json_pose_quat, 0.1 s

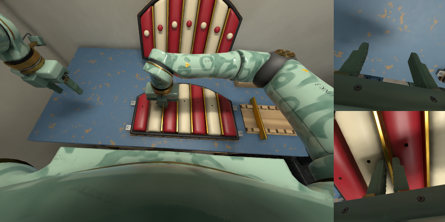R 374 30 46, 0 0 -100, 0 -100 0, 12. L 375 380 126, 0 0 -100, 0 -100 0, 68. Base. Head 3 66. Camera 156 3 471, 41 2 -91, 5 -100 0
{"right": {"position": [0.374, 0.030, 0.046], "rotation": [0.000, 1.000, -0.001, -0.002], "gripper": 0.012}, "left": {"position": [0.375, 0.380, 0.126], "rotation": [0.000, 1.000, -0.002, 0.002], "gripper": 0.068}, "base": [0.000, 0.000, 0.000], "head": [0.052, 1.150]}

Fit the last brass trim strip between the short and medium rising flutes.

{"right": {"position": [0.374, 0.030, 0.057]}, "left": {"position": [0.375, 0.379, 0.126]}}
